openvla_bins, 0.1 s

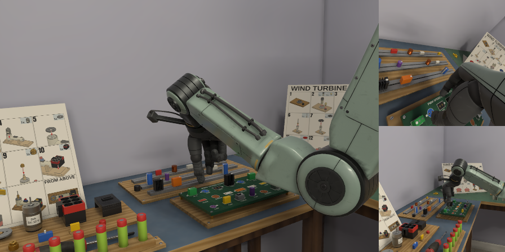R 42 123 892, 6 97 24, 42 -24 87, 22, tips 19 28 148, 20 85 150, 8 53 89, -13 48 80. Base. Camera 1104, -4 -98 -18

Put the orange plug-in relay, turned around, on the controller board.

121 127 135 128 146 132 49 128 128 128 128 128 128 128 128 128 128 128 128 128 128 128
